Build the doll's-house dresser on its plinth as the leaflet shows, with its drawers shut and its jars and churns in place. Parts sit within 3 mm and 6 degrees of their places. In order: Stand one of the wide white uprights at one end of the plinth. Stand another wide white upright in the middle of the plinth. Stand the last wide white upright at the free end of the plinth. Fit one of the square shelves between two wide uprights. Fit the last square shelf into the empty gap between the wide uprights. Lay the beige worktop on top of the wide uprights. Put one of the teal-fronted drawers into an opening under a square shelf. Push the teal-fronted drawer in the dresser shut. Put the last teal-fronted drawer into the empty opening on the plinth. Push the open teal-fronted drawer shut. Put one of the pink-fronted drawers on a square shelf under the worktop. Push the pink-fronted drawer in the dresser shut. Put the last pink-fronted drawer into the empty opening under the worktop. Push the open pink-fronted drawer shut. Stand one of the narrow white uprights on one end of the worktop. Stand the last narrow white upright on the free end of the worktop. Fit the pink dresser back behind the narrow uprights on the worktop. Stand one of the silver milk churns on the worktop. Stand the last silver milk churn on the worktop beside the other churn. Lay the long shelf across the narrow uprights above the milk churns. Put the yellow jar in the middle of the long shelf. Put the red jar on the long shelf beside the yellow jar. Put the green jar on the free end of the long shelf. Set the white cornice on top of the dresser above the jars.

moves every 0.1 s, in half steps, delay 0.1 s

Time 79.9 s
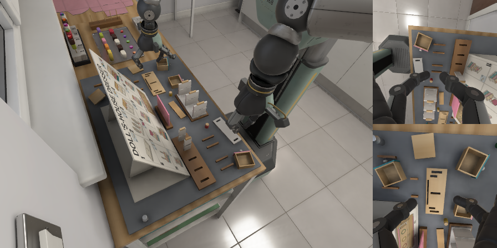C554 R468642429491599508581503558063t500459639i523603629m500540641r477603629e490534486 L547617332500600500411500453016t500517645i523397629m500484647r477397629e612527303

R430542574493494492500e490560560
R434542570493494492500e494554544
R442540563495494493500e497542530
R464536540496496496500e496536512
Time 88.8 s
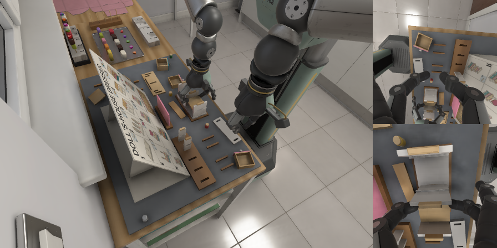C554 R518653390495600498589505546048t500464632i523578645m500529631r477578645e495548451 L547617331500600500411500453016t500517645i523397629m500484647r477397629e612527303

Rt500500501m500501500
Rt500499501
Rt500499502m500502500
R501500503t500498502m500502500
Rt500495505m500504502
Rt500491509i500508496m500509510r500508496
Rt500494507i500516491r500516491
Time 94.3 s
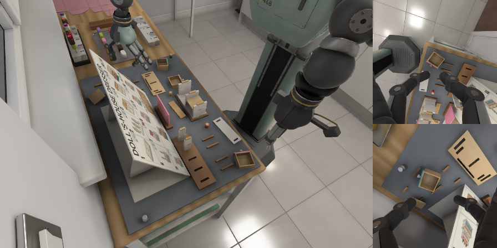C554 R444635423487598486595509472066t500457641i523602630m500541642r477603629e476542499 L569617324500600500424500435016t500517645i523397629m500484647r477397629e639527311

R401524523492532501500
R416528496492534501500
R434532464490534500500
R459536430490532500500
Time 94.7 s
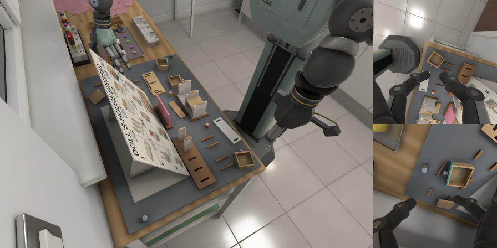C554 R423641424484597484585506448066t500457641i523602630m500541642r477603629e475548497 L569617324500600500424500435016t500517645i523397629m500484647r477397629e639527311

R479536408493530499500
R493534404493526499500
R499532412493522499500e502526412
R501530442494516501500
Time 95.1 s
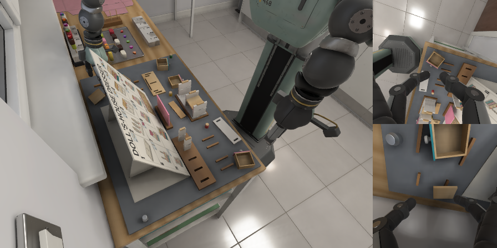C554 R418650406482597482572501431066t500457641i523602630m500541642r477603629e473554478 L569617324500600500424500435016t500517645i523397629m500484647r477397629e639527311

R501526473
R501516493499502502500
hold
hold
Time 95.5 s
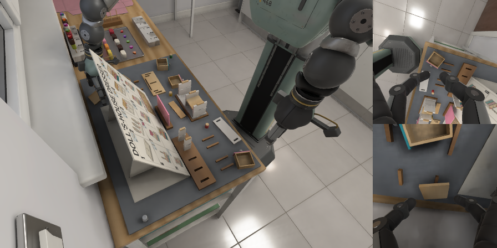C554 R418654399481596482569500427066t500457641i523602630m500541642r477603629e473558469 L569617324500600500424500435016t500517645i523397629m500484647r477397629e639527311

hold
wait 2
R503498503
R504498501
hold
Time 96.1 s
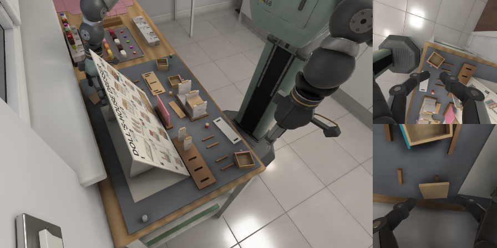C554 R418654399481596481569500427066t500457641i523602630m500541642r477603629e473558470 L569617324500600500424500435016t500517645i523397629m500484647r477397629e639527311

hold
hold
R497510497500502500500
R494524495498502499500
R497530497
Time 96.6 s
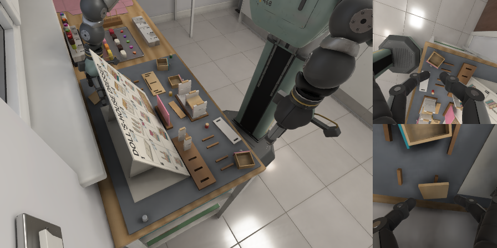C554 R418655399481596482568500427066t500457641i523602630m500541642r477603629e473559469 L569617324500600500424500435016t500517645i523397629m500484647r477397629e639527311

R503528503500502500500
R506522505
R506520505
R505510504
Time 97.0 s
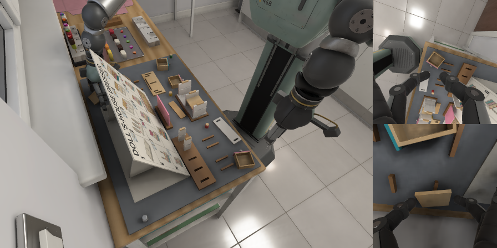C554 R418662399481596482568499426066t500457641i523602630m500541642r477603629e474563467 L569617324500600500424500435016t500517645i523397629m500484647r477397629e639527311

hold
hold
Rt500503497m500498498
R503502503t500507492m500495494
Rt500506492m500495493
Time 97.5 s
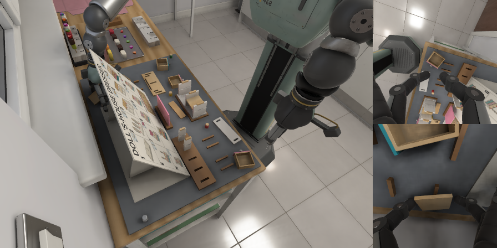C554 R418663399480596482568500426065t500457641i523602630m500540642r477603629e474563467 L569617324500600500424500435016t500517645i523397629m500484647r477397629e639527311

Rt500504494m500496493
Rm500496493
Rt500500504m500498501r500499501
R502498501t500501506i500498501m500494502r500496504
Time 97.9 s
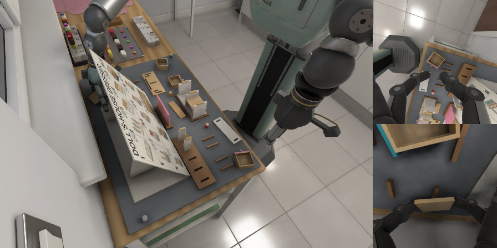C554 R418663399481596482568499426054t500463633i523602630m500535634r477603629e474564467 L569617324500600500424500435016t500517645i523397629m500484647r477397629e639527311

Rt500505505i500495505m500491502r500494505
Rt500506502i500494505m500490499r500494505
Rt500508497i500494505m500490495r500494505
Ri500494505r500494505
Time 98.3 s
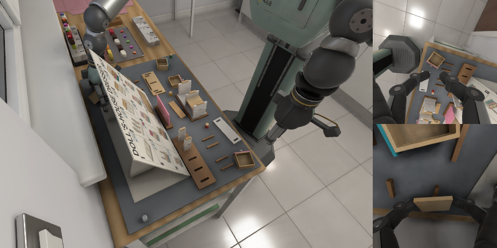C554 R418663399481596482568499426053t500462638i523598633m500533636r477598633e474564467 L569617324500600500424500435016t500517645i523397629m500484647r477397629e639527311

Ri500493505r500493505
Rm500491497r500494505
Ri500494504
R502498504t500507497i500493504m500491498r500496502
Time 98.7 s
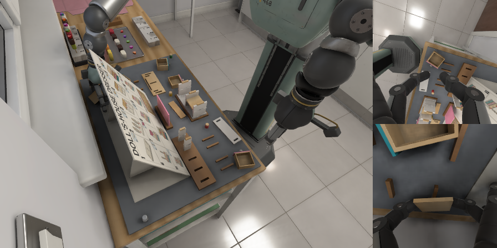C554 R418663399481596481568499426052t500463637i523594636m500533634r477591639e474564467 L569617324500600500424500435016t500517645i523397629m500484647r477397629e639527311

R500494503i500493504r500498501
R500488503
R502484501i500493504
R502482501i500493504
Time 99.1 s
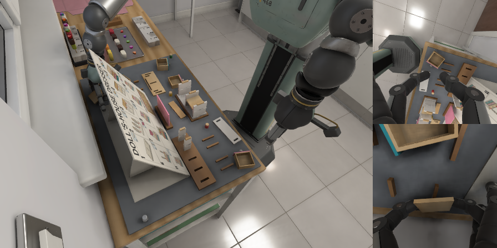C554 R418662399481596481568499426052t500464635i523589639m500533634r477584643e474563468 L569617324500600500424500435016t500517645i523397629m500484647r477397629e639527311

R502486501i500493504
Ri500493504
hold
hold
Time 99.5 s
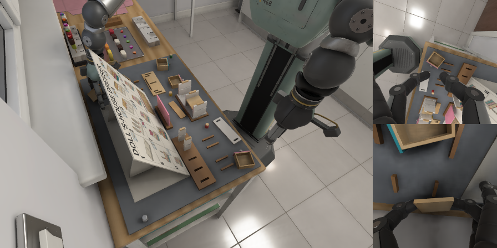C554 R418660399481596481568499426052t500464635i523582643m500533634r477584643e473562468 L569617324500600500424500435016t500517645i523397629m500484647r477397629e639527311

R507488511500494500500
R511474524498488499500
R519458549497478497500
R527450571498466496500
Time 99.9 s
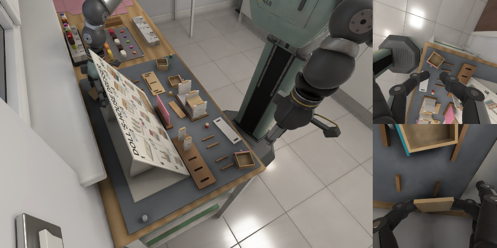C554 R419658401482596480571499429052t500464635i523579645m500533634r477584643e473560472 L569617324500600500424500435016t500517645i523397629m500484647r477397629e639527311

R534448585498460496500e503462598
R542446585495456496500e511466601
R556448574493454497500e517474599
R574454558493452497500e522480593
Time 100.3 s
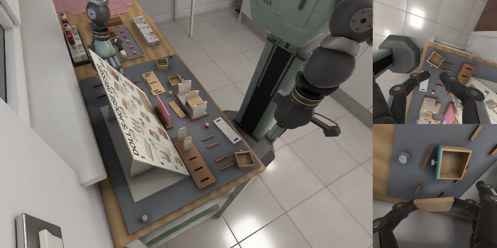C554 R426646418490596474588496452052t500464635i523579645m500533634r477584643e474552494 L569617324500600500424500435016t500517645i523397629m500484647r477397629e639527311

R590466529490454497500
R600480501490460497500
R606490480490464497500
R603496468491468498500
